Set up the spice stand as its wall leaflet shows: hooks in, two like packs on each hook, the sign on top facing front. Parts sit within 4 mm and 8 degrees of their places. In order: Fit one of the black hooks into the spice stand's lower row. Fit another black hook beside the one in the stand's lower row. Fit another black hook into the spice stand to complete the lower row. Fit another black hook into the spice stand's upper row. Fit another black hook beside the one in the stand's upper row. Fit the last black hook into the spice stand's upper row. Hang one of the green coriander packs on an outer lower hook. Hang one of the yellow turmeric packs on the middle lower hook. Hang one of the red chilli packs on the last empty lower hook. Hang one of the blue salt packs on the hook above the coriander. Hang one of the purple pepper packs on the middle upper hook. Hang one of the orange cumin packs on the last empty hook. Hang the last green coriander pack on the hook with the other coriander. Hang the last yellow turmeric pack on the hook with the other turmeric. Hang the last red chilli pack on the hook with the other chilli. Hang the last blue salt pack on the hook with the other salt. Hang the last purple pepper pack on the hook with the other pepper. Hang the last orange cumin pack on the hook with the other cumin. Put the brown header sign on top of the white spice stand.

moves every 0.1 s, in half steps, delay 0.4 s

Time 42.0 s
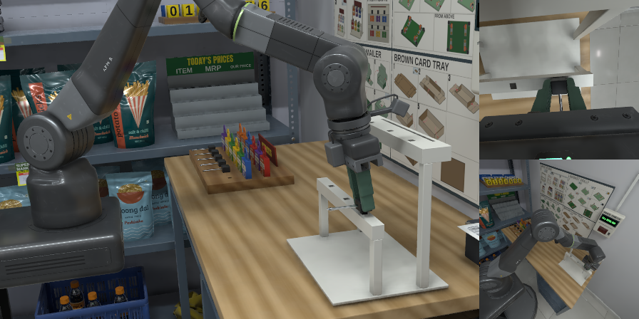C515 R552588486517598503520500402023e472483525

hold
R498502501500500500500
hold
hold
hold
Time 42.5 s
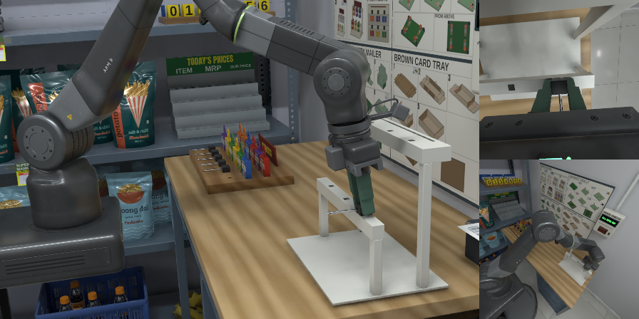C515 R552589486517598504520501402023e473484525

hold
hold
hold
R497480503
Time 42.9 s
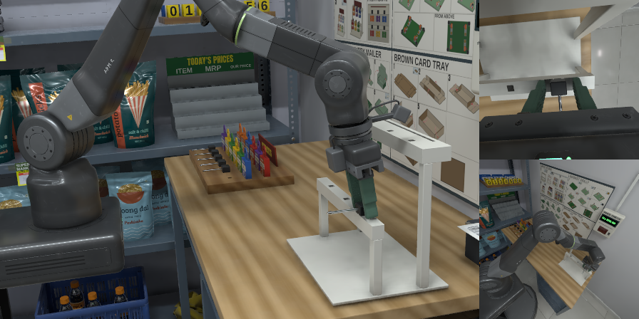C515 R552590486517598504520501402042e474484525

R495464504
R492460512
R489466525
R480472551
R469476576
R461482593
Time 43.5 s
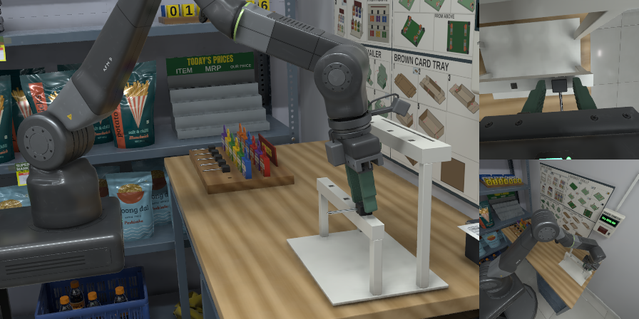C515 R552586487517598504520501402042e472482526

R460488600
R461494602
R461496602
R459498603
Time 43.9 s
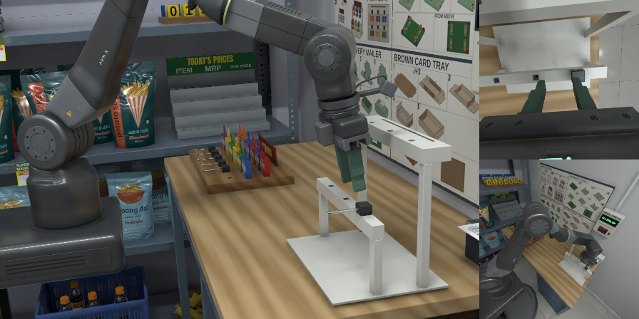C515 R548580497517598504520501402042e466476532

R458500601
R458502601
R459504603
R459504603
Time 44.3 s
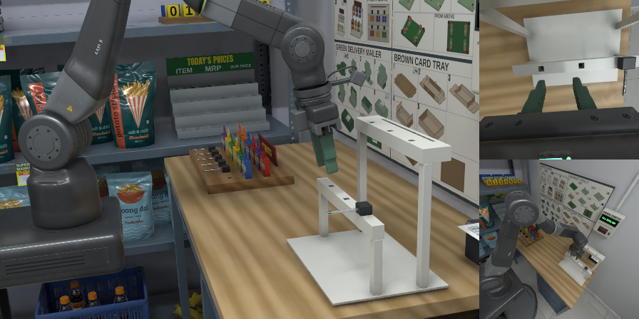C515 R539579519517598504520500402042e457469542

R458506601
R460508600
R460508600
R460508600
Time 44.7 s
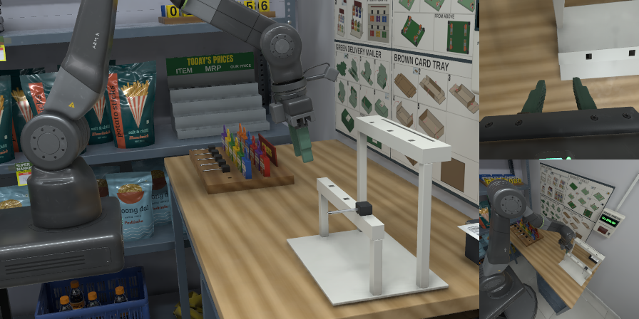C515 R531579541517598504520500402042e449465551

R460510600
R460512600
R460514600
R460516600
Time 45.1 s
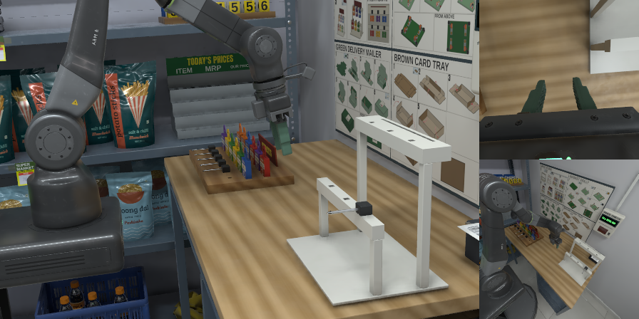C515 R522581564517598504520500402042e442463559

R459516598
R461516597
R462518599
R462520599
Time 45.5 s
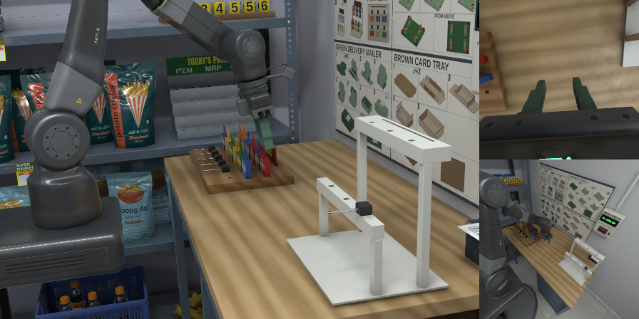C515 R514584586517598504520500402042e439462567

R461522597500500500500
R462524595
R463528596
R464532594
